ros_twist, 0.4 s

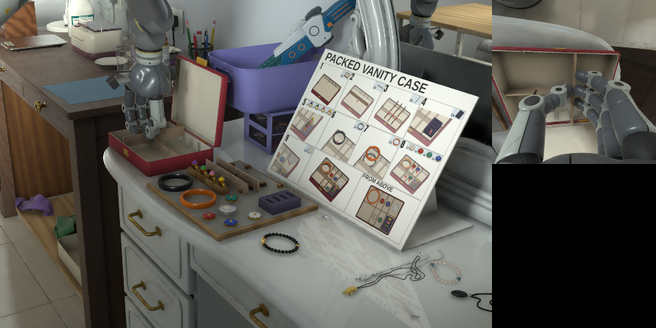R 541 436 57, -1 14 -99, -13 98 14, 0, tips 0 -12 175, 30 9 177, 0 9 177, -30 10 177. Camera 101 -1038 613, 39 83 -39, 91 -42 2

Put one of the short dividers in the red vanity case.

twist: {linear: {x: 0.001, y: 0.000, z: -0.045}, angular: {x: -0.01, y: 0.02, z: 0.00}}
gripper: {position: 0.000}
thumb: {thumb_x: 0.000, thumb_y: 0.000, thumb_z: 0.000}
index: {index_x: 0.000, index_y: 0.000, index_z: 0.000}
middle: {middle_x: 0.000, middle_y: 0.000, middle_z: 0.000}
ring: {ring_x: 0.000, ring_y: 0.000, ring_z: 0.000}
